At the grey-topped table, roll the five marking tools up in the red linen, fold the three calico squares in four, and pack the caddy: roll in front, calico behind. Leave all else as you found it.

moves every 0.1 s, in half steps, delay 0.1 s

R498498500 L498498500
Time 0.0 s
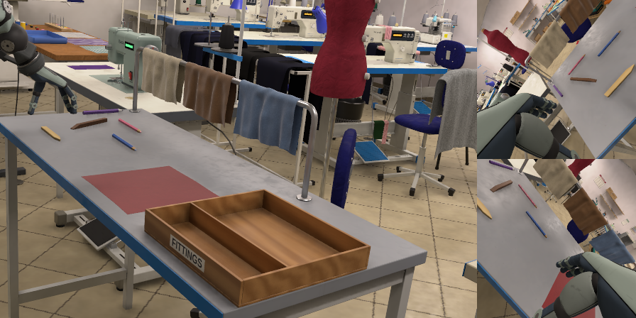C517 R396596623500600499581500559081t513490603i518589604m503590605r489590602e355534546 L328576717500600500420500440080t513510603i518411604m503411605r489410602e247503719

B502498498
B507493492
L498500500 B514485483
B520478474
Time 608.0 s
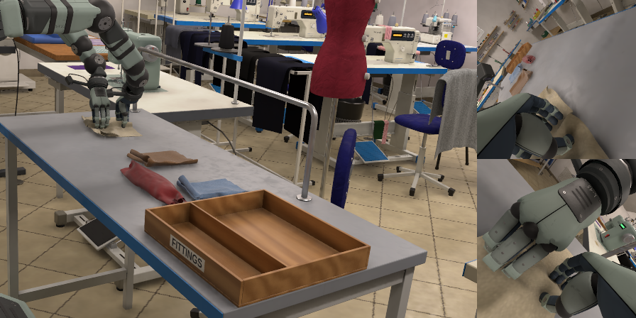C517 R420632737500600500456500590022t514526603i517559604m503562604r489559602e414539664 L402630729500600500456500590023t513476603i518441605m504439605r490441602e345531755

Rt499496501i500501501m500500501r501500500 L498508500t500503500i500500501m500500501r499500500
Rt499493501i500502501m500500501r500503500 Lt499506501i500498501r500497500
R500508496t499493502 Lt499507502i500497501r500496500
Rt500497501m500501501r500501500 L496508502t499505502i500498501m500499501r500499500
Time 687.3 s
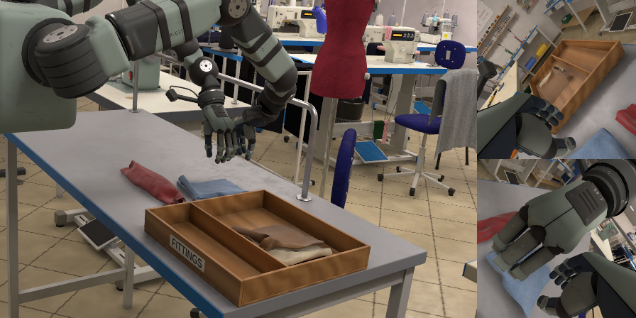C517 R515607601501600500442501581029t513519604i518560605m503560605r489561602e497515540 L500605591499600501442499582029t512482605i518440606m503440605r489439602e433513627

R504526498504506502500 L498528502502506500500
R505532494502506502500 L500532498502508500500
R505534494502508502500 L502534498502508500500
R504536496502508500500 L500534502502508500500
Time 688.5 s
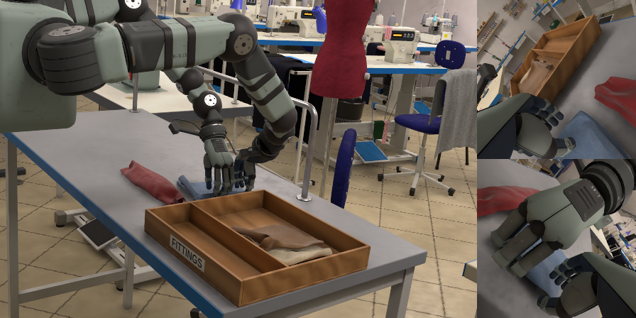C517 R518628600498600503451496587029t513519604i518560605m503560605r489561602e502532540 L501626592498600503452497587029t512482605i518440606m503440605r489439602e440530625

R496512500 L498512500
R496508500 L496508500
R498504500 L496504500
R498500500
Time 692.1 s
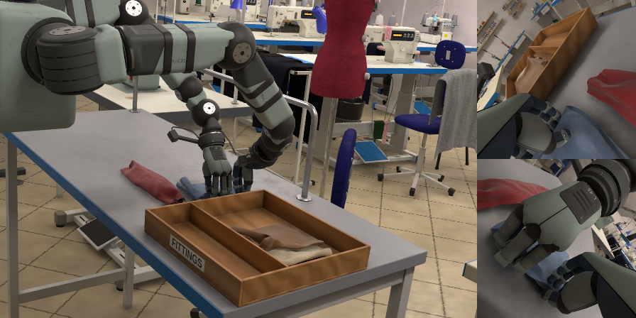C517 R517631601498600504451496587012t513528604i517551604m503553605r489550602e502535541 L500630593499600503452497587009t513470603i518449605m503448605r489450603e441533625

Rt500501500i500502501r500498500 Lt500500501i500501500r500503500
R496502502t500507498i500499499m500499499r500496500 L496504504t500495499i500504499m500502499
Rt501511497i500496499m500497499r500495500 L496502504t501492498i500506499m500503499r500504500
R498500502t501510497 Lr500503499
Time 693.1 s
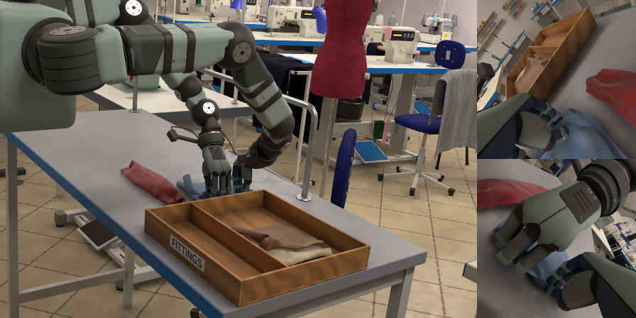C517 R517631601498600504451496587000t513536602i518548604m503549604r490547602e502535541 L500630593499600503452497587001t513466603i517451605m503451605r489453602e440533625

R498502502i500496499 L496502504
R498502502m500499500 Lm500502500
R496500502t500504499r500499500 L496502504
Rm500499500
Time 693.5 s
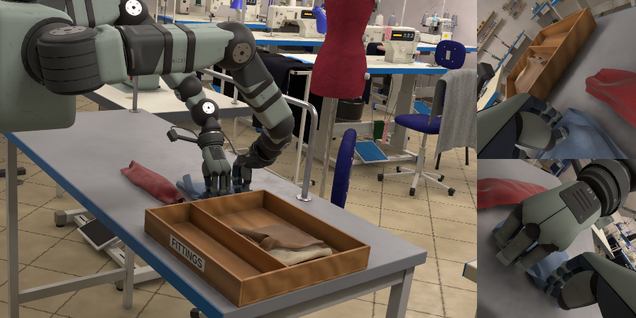C517 R516631602498600504451496587000t513536602i518548604m503548604r490546602e502535542 L500630594499600503452497587001t513465603i517452605m503452605r490454603e440533625

R498502502t501505499 L496504504
R498500502t501505498i499496499m500499500r500499500 L496502504
Ri499495499
Rt500505498m500498500r500499500
hold
R498502500t501506498i500495498
Rr500499500
hold
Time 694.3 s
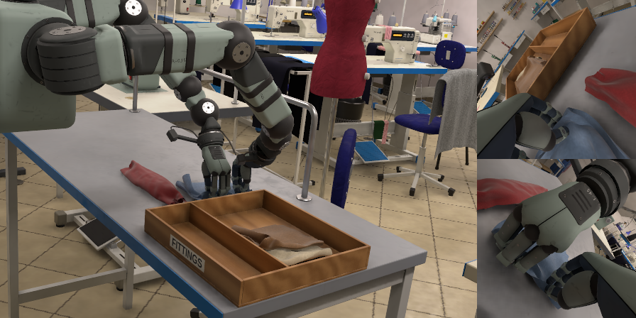C517 R516631602498600504451496587000t513537602i518547605m503546605r490543603e502535542 L500630594499600503452497587001t513465603i518452605m503452605r490454603e440532626

hold
R498496502 L496498504
R496490502 L496492504
R496482502 L496482504
R494476501 L496472504
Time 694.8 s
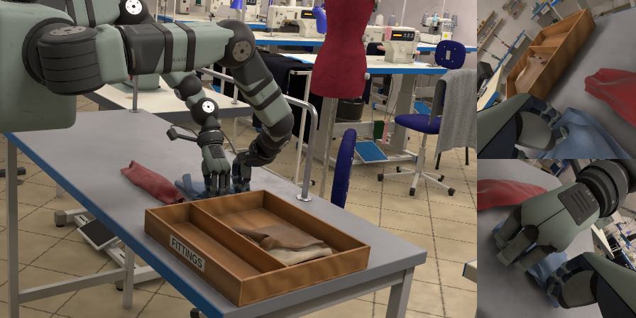C517 R516629603498600503451496587000t513537602i518547605m503546604r490543602e502533542 L499628595498600503452497587000t513465603i517452604m503452605r490455602e440531626

R489468505 L491464505i500505499
R487464511 L489462507
R485464515500498500500 L489462511502496500500t500494498
R484466517502494500500 L487464515502492502500m500502499r500501500
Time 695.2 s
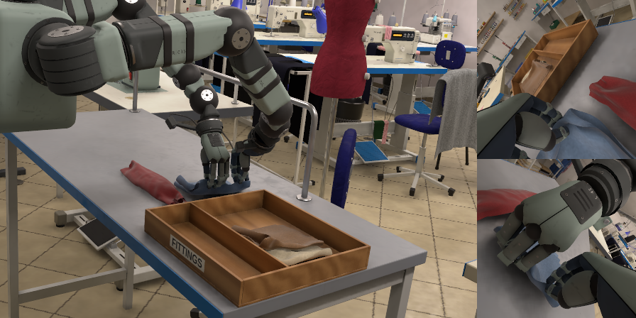C517 R514623605498600503451496587000t513538602i518548605m503546604r490543602e500527542 L498621596498600504450496587000t513465603i518453605m503452605r490455602e437524627

R482466518502492500500 L484466517502492502500t500493498
R482468518502494500500 L485468515502492502500
R480466518502494500500 L487470515502494502500i499505498r500501500
R480468518500494502500 L487470515502494502500m501503499r500502500
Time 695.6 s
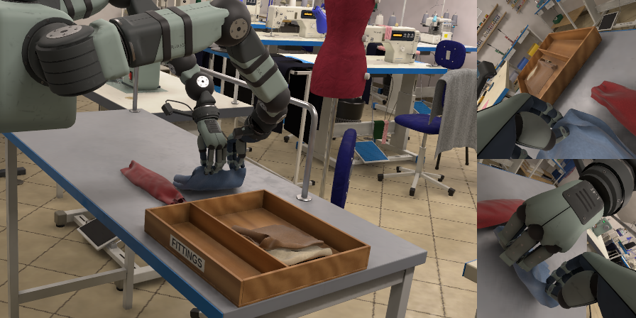C517 R511616609497600505446494584000t513538602i518548605m503546604r490543602e498523544 L495614600497600505446494584000t513465603i518452605m503452605r490456603e434517629

R482466518500494500500 L484470517502494502500
R482468516502494500500 L484468517502494500500i500506498
R482466518502494500500 L484466517502494500500
R482466518502496502500 L484466517502496502500
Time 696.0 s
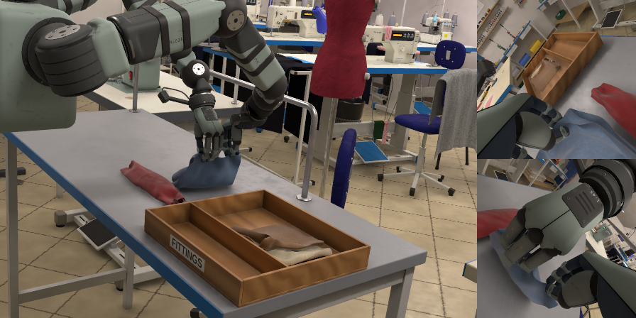C517 R508609613497600505443494582000t513538602i518548605m503546604r490543602e496520545 L492607604496600506442493581000t513465603i517452605m504453605r490457603e429510630

R482466516502498502500 L484464517504498502500
R485466515504498502500 L486464517504500502500t500492497
R485464515504500502500 L484464517504500504500
R485464515504500502500 L484466517504500504500
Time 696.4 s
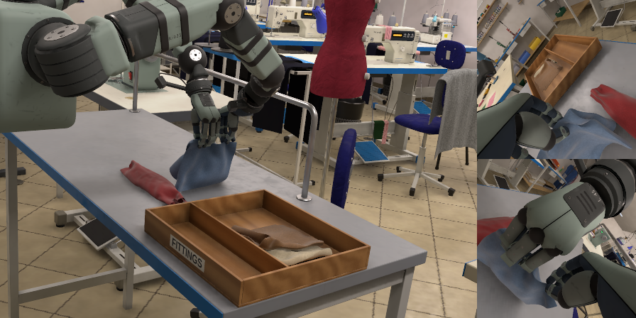C517 R505602617495600507442491581000t513538602i518548605m503546604r490543602e495517545 L489599607494599508441490580000t513465603i518452605m504453605r490457603e425504630

R484464517504500502500 L487466515504500502500
R484464517504500502500 L487466515504500502500
R487464515504500502500 L486464517504500502500
R487464515504500502500 L486464517504500502500
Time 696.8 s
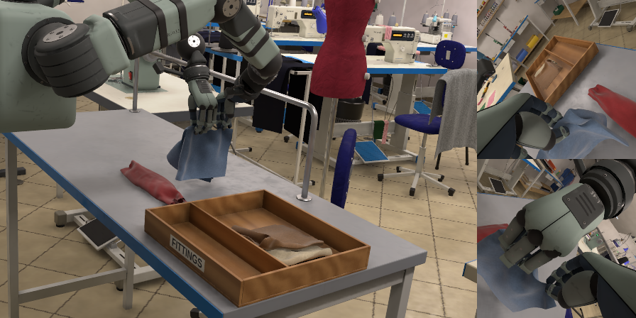C517 R502594621493599510442488581000t513538602i518548605m503546604r490543602e493513545 L487592611492599511441487580000t513465603i518452605m504453605r490457603e421499630

R485464515504500502500 L486466517504500502500
R485466515504500502500 L487466515504500502500
R487470513504500502500 L487470513504500502500
R489476511 L489476511504500502500
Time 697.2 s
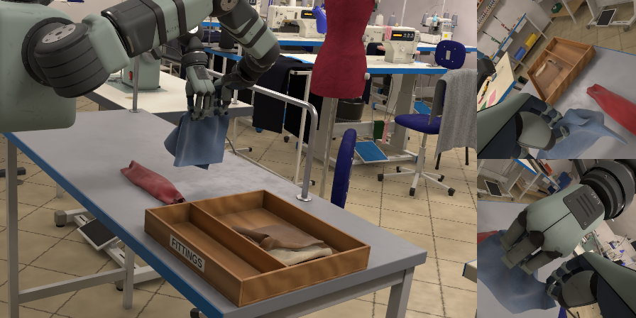C517 R499587624491599513442484580000t513538602i518548605m503546604r490543602e492511544 L484585615490599513441483579000t513465603i518452605m504453605r490457603e417494629

R491482507502500502500 L491482509
R494486503 L493486505
hold
R498496500 L498496500
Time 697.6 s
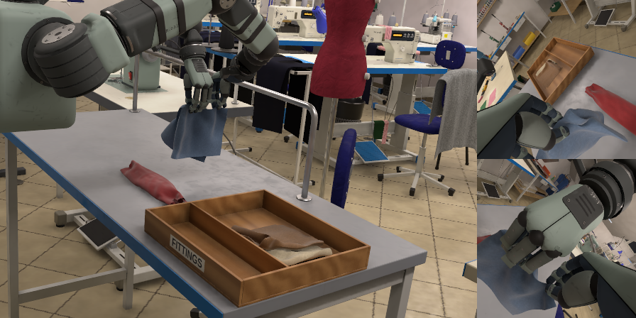C517 R498584626490599513442483580000t513538602i518548605m503546604r490543602e492510544 L483582616489598514442482579000t513465603i518452605m504453605r490457603e415492629

hold
hold
hold
hold
L500500496
